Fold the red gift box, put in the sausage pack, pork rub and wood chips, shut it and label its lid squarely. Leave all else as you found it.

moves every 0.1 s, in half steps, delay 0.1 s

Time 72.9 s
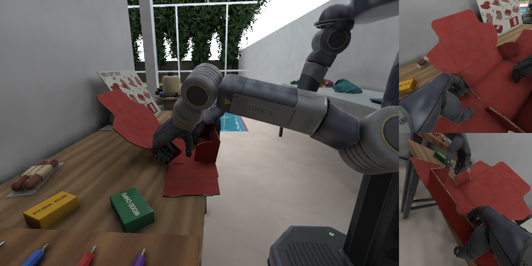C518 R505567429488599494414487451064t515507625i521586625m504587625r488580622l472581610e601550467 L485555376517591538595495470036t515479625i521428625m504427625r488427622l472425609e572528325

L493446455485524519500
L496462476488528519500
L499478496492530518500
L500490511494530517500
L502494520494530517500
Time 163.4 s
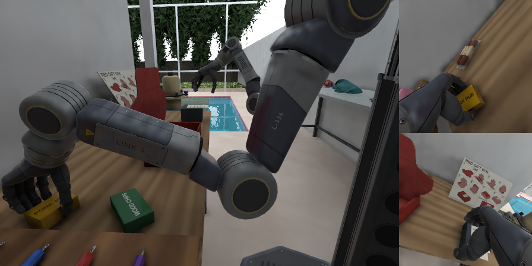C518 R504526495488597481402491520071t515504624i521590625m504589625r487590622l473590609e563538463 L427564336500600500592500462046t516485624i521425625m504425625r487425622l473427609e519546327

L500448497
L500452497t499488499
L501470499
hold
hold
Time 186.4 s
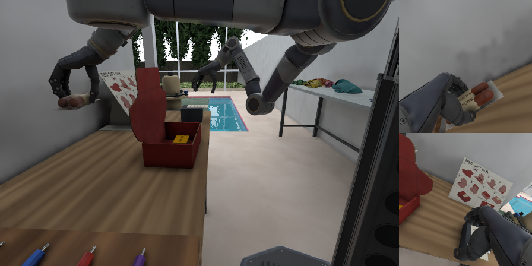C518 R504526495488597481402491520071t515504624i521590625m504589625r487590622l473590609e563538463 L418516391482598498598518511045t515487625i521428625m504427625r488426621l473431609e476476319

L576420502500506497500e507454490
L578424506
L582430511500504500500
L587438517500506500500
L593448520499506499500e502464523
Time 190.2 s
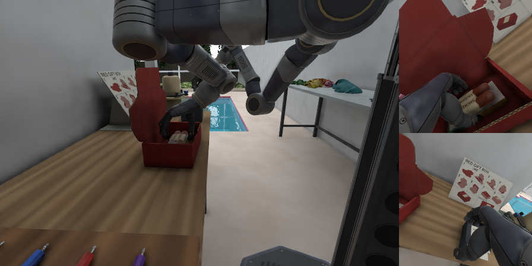C518 R504526495488597481402491520071t515504624i521590625m504589625r487590622l473590609e563538463 L480553414482598501598518491071t515498625i522412626m504412626r488413622l473413609e475482349

L519422476t500498500r500498500l500498499e496456482
L526432467l500498499e498466480
L528450465e498472483
L518474478l500501501
Ll500501501
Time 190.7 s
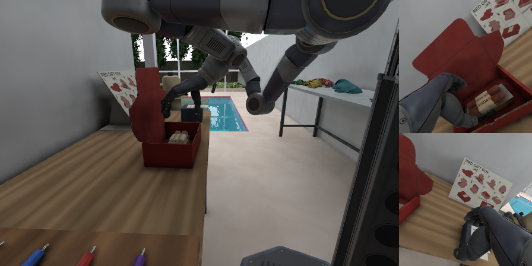C518 R504526495488597481402491520071t515504624i521590625m504589625r487590622l473590609e563538463 L486536407482598502598518491073t515497625i522409626m504409626r488409621l473407608e475472344

Ll499500500
hold
B499499501
B495494508
B486485522
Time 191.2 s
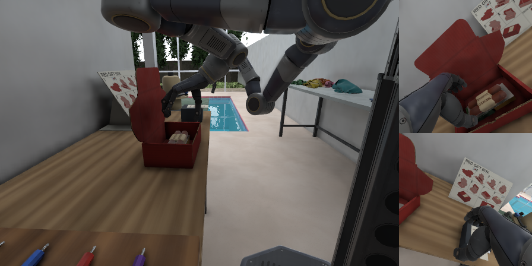C518 R504526495488597481402491520071t515504624i521590625m504589625r487590622l473590609e563538463 L486536407483598501598518491073t515497625i522409626m504409626r488409621l473411609e475472344

L503498497 B476474537
B468465548
B464459556
B463456561
B463456561
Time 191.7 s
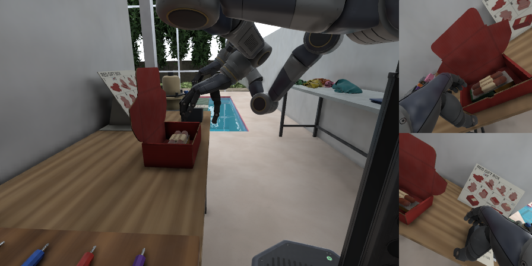C518 R506526488491598480400491503071t515504624i521590625m504589625r487590622l473590609e569538466 L503535398483598499598517508073t515497625i522409626m504409626r488409621l473411609e499472336

B465459556
B471466547
B478475535
B487486520
hold
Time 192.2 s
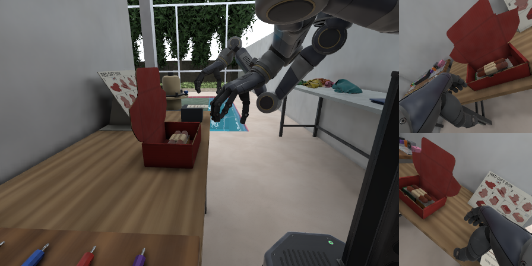C518 R509526483495597478401491485071t515504624i521590625m504589625r487590622l473590609e575538472 L522535394483598495595518525073t515497625i522409626m504409626r488409621l473411609e532472331

hold
hold
hold
hold
hold
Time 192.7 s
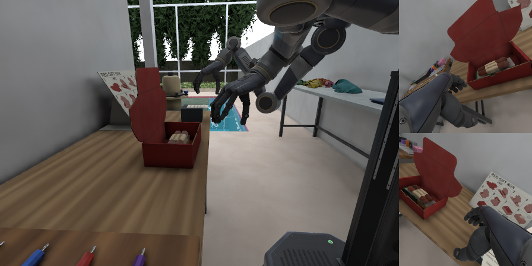C518 R508526482495597478401492485071t515504624i521590625m504589625r487590622l473590609e575538472 L522536393483598495595517526073t515497625i522409626m504409626r488409621l473411609e533472331

hold
hold
hold
Le500526494
Le500556489
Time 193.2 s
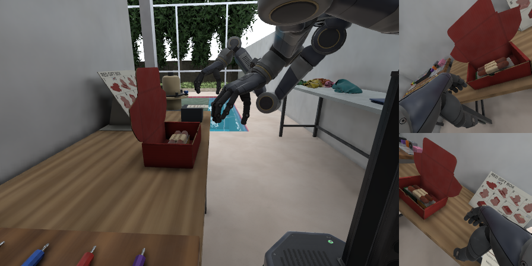C518 R508526483495597478401491485071t515504624i521590625m504589625r487590622l473590609e575538472 L522535394483598495595518525073t515497625i522409626m504409626r488409621l473411609e533472331

Le503572483
Le507574490
Le510570493
Le513570496
Le514566498
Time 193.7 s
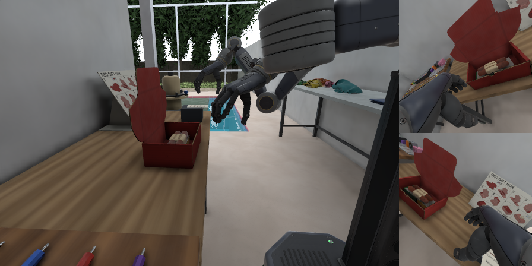C518 R508526482495597478401491485071t515504624i521590625m504589625r487590622l473590609e575538472 L522535393483598495595517526073t515497625i522409626m504409626r488409621l473411609e535489328

hold
hold
L503498500
hold
hold
R481492485496504498500t500506500i500495500m500496500r500496500l500496500 L476488487506504500500t500497500i499502500m500504500r500504500l500502500e505474468
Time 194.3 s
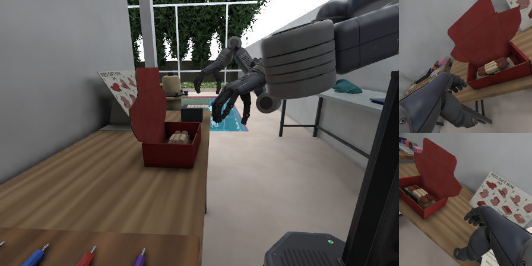C518 R508526483495597478401491485071t515504624i521590625m504589625r487590622l473590609e575538472 L522535394483598495595518526073t515497625i522409626m504409626r488409621l473411609e537498328

R458486471492506497500t500514500i500487500m500488500r500488500l500489500 L446478474510508499500t500489500i499510500m500512500r500512500l500510500e513458432
R440480457490508495500t500514500i500487500m500488500r500488500 L423472465516510496500r500512500e529472412
R429478451489512494500t500505500i500493500m500493500r500493500l499497499 L415468465521514496500t500490500i500510500m500512500r500511500l499506499
R426476451487512495500t500504500m500499500r500495500l499497499 L409466468523516498500t500492500m500506500r500505500l499501499
R428478453487512495500t500500501i500497500m500497500l500497500 L407466472523516498500t500498500i500505500m500505500r500504500l500502500
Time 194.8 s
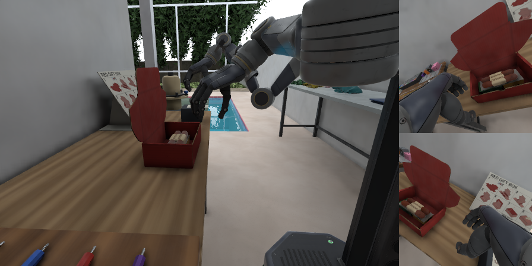C518 R494522473497595470400495493046t515517624i521577625m504578625r487578622l472580609e568532470 L504529387486599510598512518048t515485625i521421626m504423626r488423622l473422609e542492312

R428478453486512497500t500503500m500496500r500497500 L406464473523516495500t500497500i500505500l500502500
R426478451486512497500t500505500i500496500m500498500 L407462472523516495500i500503499m500502499
R428478453486512497500t500502500i500499500m500499500 L409460468523516495500t501492499i500505499m500502499
R431478453486512497500t500507499i500497500m500498500 L410460464523516495500t500498500i500501500m501500500
R442480462487510498500t500499500i500501500m500499500 L409464465523516495500m500499500e494496505
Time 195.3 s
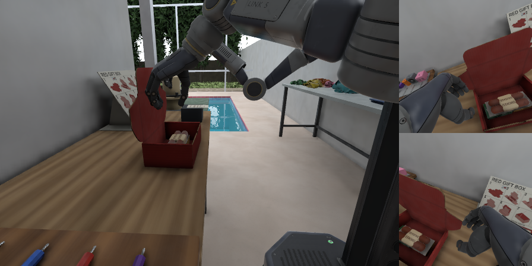C518 R473516459498591458400500504038t515521624i521573625m504575625r487574622l473577609e557522465 L479519380495595531600504505036t515478624i521428625m504427625r488426622l473423609e549494301

R456484470492508500500 L410472466521514494500e484494518
R478492485 L422480472519512493500e478494526
R496496496499502501500 L440490480514510495500t500501500
R504498502 L468494489507506499500
hold
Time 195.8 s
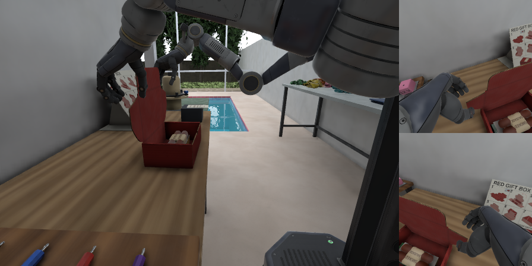C518 R465513454496588453400501509039t515520624i521574625m504574625r487574622l473577609e552516462 L458514373505588547600498493038t515480625i521427626m504426625r488426622l473424609e546492306

L503498500
hold
hold
hold
R503500503 L503498503
L503498503
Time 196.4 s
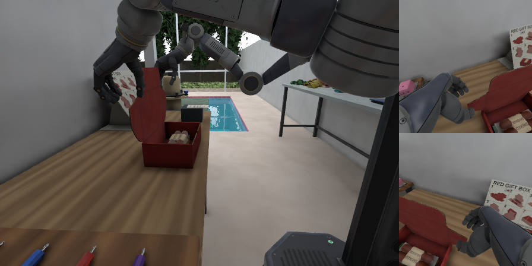C518 R465513454496588453400501509039t515520624i521574625m504574625r487574622l473577609e552516462 L458513373505588547600498493039t515480625i521427626m504426625r488426622l473424609e545492306

L503498503
hold
hold
hold
Le495520515
Le492540529
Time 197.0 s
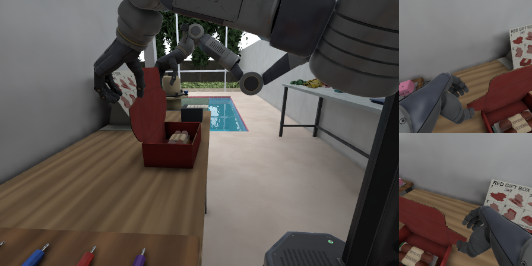C518 R465513454496588453400501509039t515520624i521574625m504574625r487574622l473577609e552516463 L457513373504588547600499493039t515480625i521427626m504426625r488426622l473424609e545492307

Le492550538
Le493550542
Le492542544
Le493536545
Le494534547
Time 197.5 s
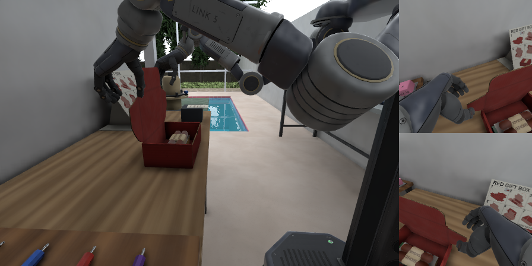C518 R465513454496588453400501509039t515520624i521574625m504574625r487574622l473577609e552516463 L458513373505588547600499493039t515480625i521427626m504426625r488426622l473424609e544505316

Le494530549
Le493526551
L501498501e493520551
Le494518552
Le496514548
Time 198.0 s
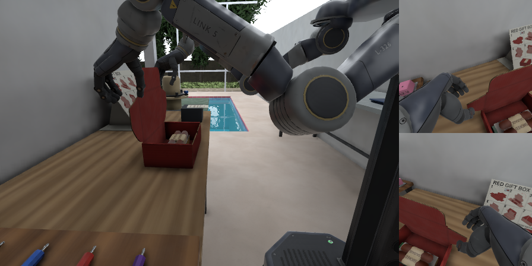C518 R465513454496588453400501509039t515520624i521574625m504574625r487574622l473577609e552516463 L457513373505588547600498493039t515480625i521427626m504426625r488426622l473424609e543513329

hold
hold
hold
R502514493t500505500i500495500m500495500r500495500l500495500 L504512507t500494500i500506500m500504501r500505500l500504500
R500528486 L504528516
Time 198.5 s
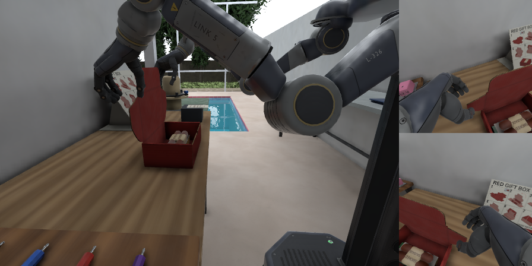C518 R465514454496588453400501509038t515520624i521574625m504573625r487574622l473577609e552516463 L457514373504588547600499493039t515480625i521427626m504426625r488426622l473424609e542515334

R499536482t500505500m500495500r500494500l500495500 L504536521500498500500t500494500i500506500m500505500r500505500l500504500
R499534482t500504500i500496500m500495500r500494500l500495500 L504534521t500495500i500506500m500506500r500505500l500505500
R502534482t500504500i500496500m500495500r500494500l500495500 L504532521t500495500i500506500m500506500r500505500
R502528484t500504500i500496500m500495500r500494500l500495500 L504530518t500495500i500506500m500506500r500505500l500505500
R502516490t500504500i500495500m500495500r500494500l500495500 L504518510t500495500i500506500m500506500r500505500l500505500
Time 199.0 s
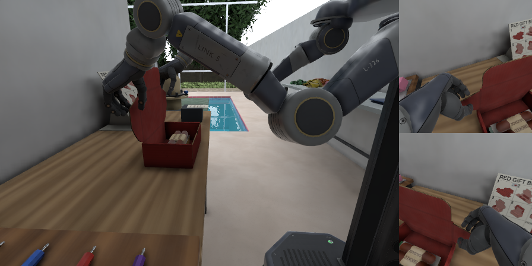C518 R465523449497588453400501509023t515528624i521566625m504565625r487564622l472568609e555522460 L458523379504588547600498494020t515471625i521437626m504435626r488435622l473431609e545520337

R502506496t500504500i500496500m500495500r500494500l500495500 L503504503t500495500i500506500m500506500r500505500l500505500
Rt500504500i500495500m500495500r500494500l500495500 Lt500495500i500507500m500506500r500505500l500505500
Rt500504500i500495500m500495500r500494500l500495500 Lt500495500i500507500m500506500r500505500l500506500
Rt500505500i500495500m500495500r500494500l500495500 Lt500495499i500506499m500506499r500505500l500506500
R503498500500502500500t500505500i500495500m500495500r500495500l500495500 L503498500500498500500t500495500m500506500r500505500l500506500
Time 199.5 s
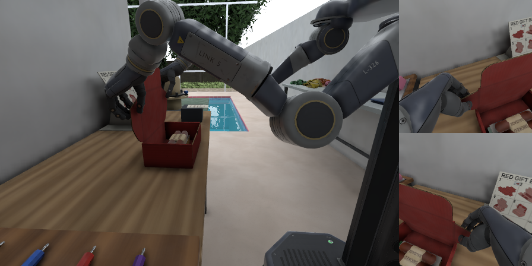C518 R464525448496588453400501509009t515534624i521559625m504557625r487555622l472560609e556523459 L458525380504588547600499494003t515463625i521446626m504445626r488443622l473440609e546522337

R508498500499510501500t500505500i500495500m500495500l500494500 L508500500501490501500t500498500i500504499m500501500r500507500l500508500
R516498496497520503500t500505500i500495500m500496500 L516500499503480503500t501486495i499510497m501503498r500508500l500509500
R521500496497528503500t500502500i500498500m500499500r500498499l501495500 L521502499506474503500t503473487i499516493m501506495r500504498
R521502496497530503500t501514494i499494497m500497497r501496498 L523502501506472503500t505465481i498520490m501508495r501506497
R520502495496530504500t503526488i499488494m501493496r501494497 L523502503506470503500i497518491r501506497
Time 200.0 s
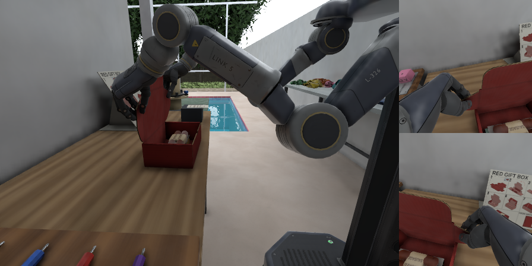C518 R467525448487587453403499525001t515537625i521553626m504553626r487552622l472552610e560527457 L461525379495587549600500510000t515462624i524451625m504448624r487448622l472451610e550526338

R520502495494530503500t505534482i499485492m501490495 L523502503506470503500t505464482i494518492m500508497r501506497
R523502495496530501500t505532483 L523502503504470502500t505465482i497520490
R521502494496530501500t504532483i496485493l500499500 L523504503506470500500t505466482
R517502492493530501500t504533483i493487494 L518504505507470499500
R514502492490530498500 L515504505509470495500
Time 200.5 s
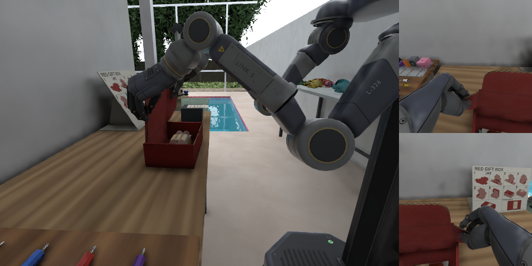C518 R472526447471585455414498552000t516539624i527550624m504552625r487552622l473550609e567535452 L465525380478584549593502537000t515461624i521450626m504448625r487448622l473451610e556534341

R513502490489530497500i493486493r501494497 L513504505510472493500
R510502490487528495500 L511504506512472492500
R510502493487528495500 L511504506512472492500
R510502493487528495500 L511504506512472492500
R509502492487530495500 L510504507511472495500
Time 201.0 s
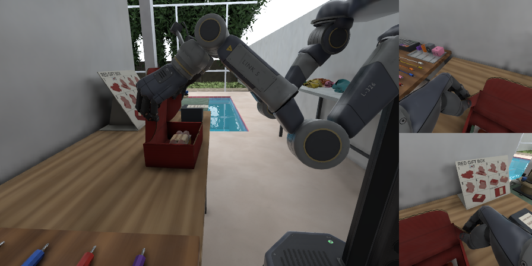C518 R474526445461581456432507573000t515539624i517551624m504551625r487551621l473550609e569537448 L468526381470581550579492560000t515461624i520450626m504449625r487449621l473451610e558535346

R507502490487530495500i503486493m501491495r501496499 L508502509511472495500
R507502490489528497500 L510502510511470495500
R506502489489528497500 L508504512511470495500i498520491r501504498
R506502486487528498500 L508504512510472496500
R508502485489528500500 L507504513511472497500
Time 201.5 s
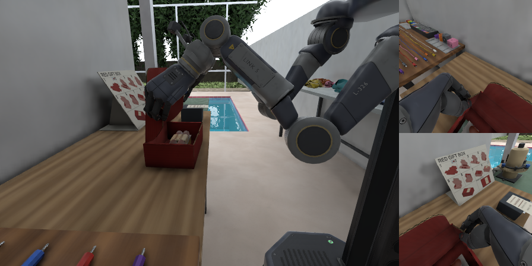C518 R475526444452578460455517588000t516539624i522551624m505552625r488551621l473550609e570536443 L470526383459578548560483579000t515462624i521450626m504449625r488449621l473451610e558535351

R506502483487528501500 L508504514513472499500
R506502480486528502500 L508504517513472499500r501503499
R506504480487528504500 L509506519513472502500
R506504478488526508500 L511506520513476505500e505502511
R512510481490516515500 L517512515511484514500
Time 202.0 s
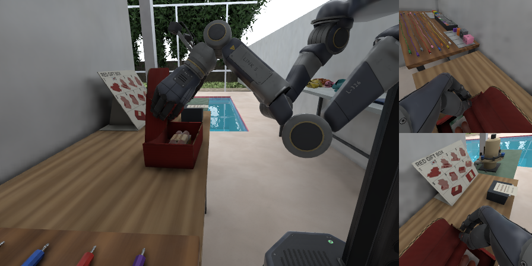C518 R477527441440574470481524595000t517539624i523552624m505553625r488551622l473550609e570536438 L471526385446573541536476590000t515462624i522450626m504448625r488449621l473451610e558535356

R519516485494506522500 L521518510508494523500
R523518486496500528500 L525520509506502527500
R524520488498496530500 L525522506506504527500
R520522489499496528500 L521522508505504526500
R516520491498496527500 L518520508504504524500
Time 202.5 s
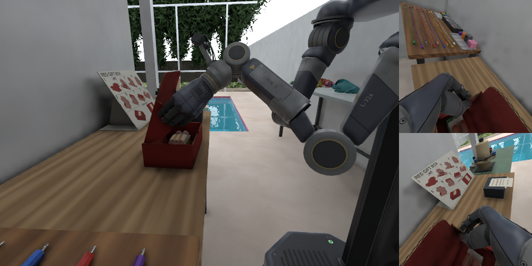C518 R482530440423558474483520596000t517539624i523552624m505553625r487551622l473550609e583544439 L476530385429557541535479591000t515462624i522450626m504448625r488448621l473451610e570543353

R514522492498494524500 L515520508505504523500
R514522492498494521500 L514520506504504521500
R514520492498494521500 L514520506504504521500t506464482
R512518492497494520500 L514516506504504518500
R507512493 L508510506
